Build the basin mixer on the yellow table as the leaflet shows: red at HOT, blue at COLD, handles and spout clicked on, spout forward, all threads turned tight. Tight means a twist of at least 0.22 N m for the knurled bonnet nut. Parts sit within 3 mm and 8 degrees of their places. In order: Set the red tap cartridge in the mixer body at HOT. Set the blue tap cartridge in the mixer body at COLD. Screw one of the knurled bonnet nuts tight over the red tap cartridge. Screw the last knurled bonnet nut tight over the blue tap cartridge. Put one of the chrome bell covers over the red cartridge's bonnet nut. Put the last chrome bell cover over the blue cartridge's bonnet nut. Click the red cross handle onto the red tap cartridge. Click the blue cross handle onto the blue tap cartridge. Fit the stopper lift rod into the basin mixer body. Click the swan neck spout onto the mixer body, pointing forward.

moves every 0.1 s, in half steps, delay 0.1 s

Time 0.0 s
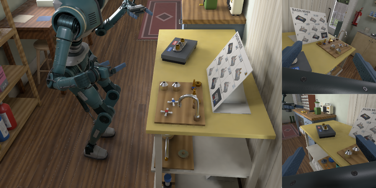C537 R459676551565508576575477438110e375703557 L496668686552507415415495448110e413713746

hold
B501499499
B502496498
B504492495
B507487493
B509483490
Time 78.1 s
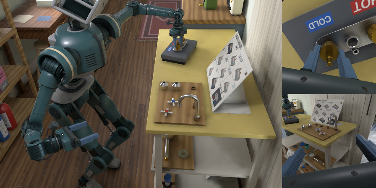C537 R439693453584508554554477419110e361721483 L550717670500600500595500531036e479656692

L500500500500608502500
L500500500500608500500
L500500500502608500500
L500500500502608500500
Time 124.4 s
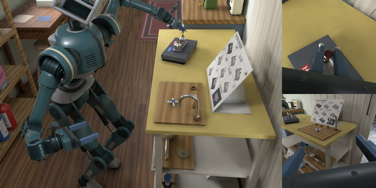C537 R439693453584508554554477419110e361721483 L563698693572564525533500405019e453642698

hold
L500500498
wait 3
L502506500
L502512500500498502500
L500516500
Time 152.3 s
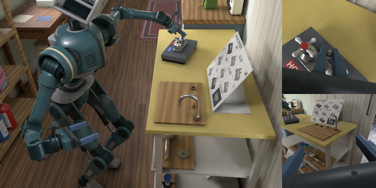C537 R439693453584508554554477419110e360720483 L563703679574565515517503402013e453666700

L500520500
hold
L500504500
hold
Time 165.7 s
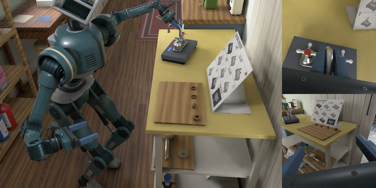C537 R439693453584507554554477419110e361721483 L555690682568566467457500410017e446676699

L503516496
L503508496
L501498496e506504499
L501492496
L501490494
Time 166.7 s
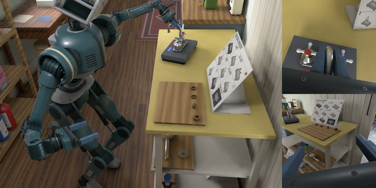C537 R439693453584508554554477419110e360721483 L555690682567567467456500410017e447676699

L501492496
hold
L493494505
L482478509
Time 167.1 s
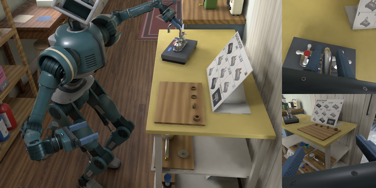C537 R439693453584508553554477419110e360721483 L555689681567567467456500410031e447676699

L469454513500500500539
L462430518
L462416518e504494501
L467412517e516490501
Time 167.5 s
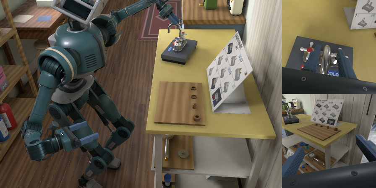C537 R439693453584508554554477419110e361721483 L549677684567567467456500410044e446675699

L476422512498500500500
L482444509
L489468504
L496488501
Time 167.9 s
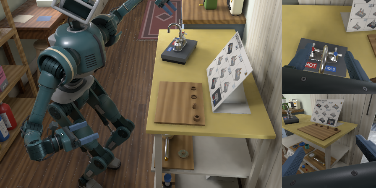C537 R439693453584508554554477419110e361721483 L544663687567566467456500410070e448673699

hold
hold
hold
hold
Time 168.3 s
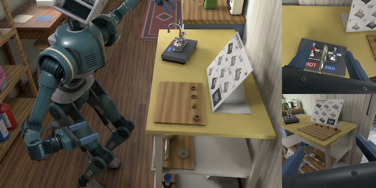C537 R439693453584508554554477419110e360721483 L544662687567566467456500410070e448672699

hold
hold
hold
hold
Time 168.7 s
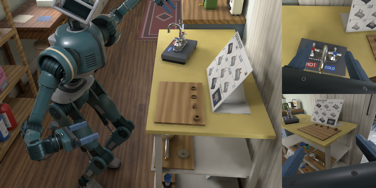C537 R439693453584508554554477419110e360721483 L544662687567566467456500410070e448672699

hold
hold
hold
hold
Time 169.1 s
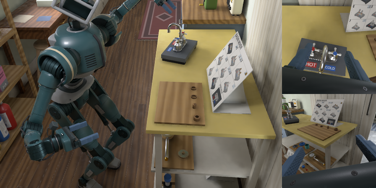C537 R439693453584508554554477419110e360721483 L544662687567566467456500410070e448672699

done
